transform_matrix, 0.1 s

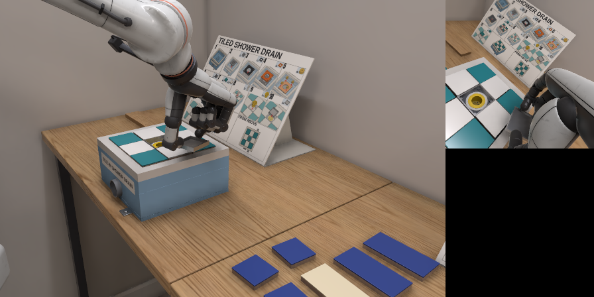R 339 -446 141, 9 12 -99, 79 -62 0, 27, tips 24 33 155, 24 98 157, 9 64 90, -14 60 80, -31 59 73. Base. Camera -471 -483 492, 91 -4 -41, -3 -100 1
matrix: 0.612 0.785 0.094 0.339 0.776 -0.619 0.118 -0.446 0.150 0.001 -0.989 0.141; gripper: 0.027; thumb: 0.024 0.033 0.155; index: 0.024 0.098 0.157; middle: 0.009 0.064 0.090; ring: -0.014 0.060 0.080; little: -0.031 0.059 0.073
base: 0.000 0.000 0.000

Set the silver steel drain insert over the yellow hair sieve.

matrix: 0.715 0.691 0.108 0.374 0.685 -0.723 0.095 -0.414 0.144 0.006 -0.990 0.147; gripper: 0.012; thumb: 0.024 0.038 0.153; index: 0.025 0.094 0.155; little: -0.030 0.059 0.073
